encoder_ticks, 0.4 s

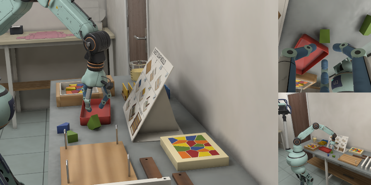R joints 44 46 79 9 63 132, 402 -370 95, -9 19 -98, -100 1 9, 44, tips 0 -30 147, 26 15 147, -26 15 147. Torso joints 308. Base. Camera 209 -2023 586, 21 94 -26, 97 -23 -3
2547,2572,2944,2148,2763,3550,44,0,-30,147,26,15,147,-26,15,147,308,0,0,2048

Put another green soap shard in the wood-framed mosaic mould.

2545,2585,2944,2147,2759,3551,45,0,-30,147,26,15,147,-27,15,147,308,0,0,2048
